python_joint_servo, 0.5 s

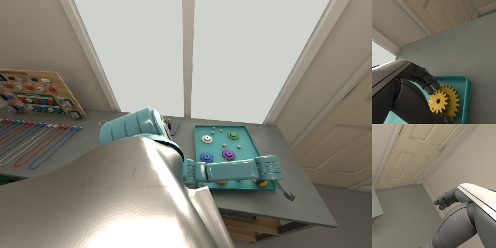R joints 120 26 -61 98 80 -114 66, 459 -111 506, 0 0 -100, 100 0 0, 96, tips 15 -12 123, 21 106 124, 4 106 125. L joints 20 13 -22 108 -10 -90 45, 496 215 26, 0 1 -100, -91 -42 0, 49, tips 15 -15 124, 24 -78 125, 6 -79 125. Torso joints 314. Base. Head 71 42. Camera 93 79 577, 24 71 -66, 95 -32 0
right.servo_j([2.100, 0.454, -1.069, 1.704, 1.397, -1.985, 1.158])
right.gripper.move(0.096)
right.move_thumb(0.015, -0.012, 0.123)
right.move_index(0.021, 0.106, 0.124)
right.move_middle(0.004, 0.106, 0.125)
left.servo_j([0.347, 0.222, -0.384, 1.887, -0.180, -1.571, 0.793])
left.gripper.move(0.049)
left.move_thumb(0.015, -0.015, 0.124)
left.move_index(0.024, -0.078, 0.125)
left.move_middle(0.006, -0.079, 0.125)
torso.move(0.314)
base.move(0.000, 0.000, 0.000)
head.move(1.243, 0.727)

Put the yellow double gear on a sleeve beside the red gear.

left.servo_j([0.347, 0.223, -0.383, 1.886, -0.180, -1.568, 0.793])
left.gripper.move(0.018)
left.move_thumb(0.015, -0.027, 0.124)
left.move_index(0.024, -0.066, 0.125)
left.move_middle(0.006, -0.067, 0.125)
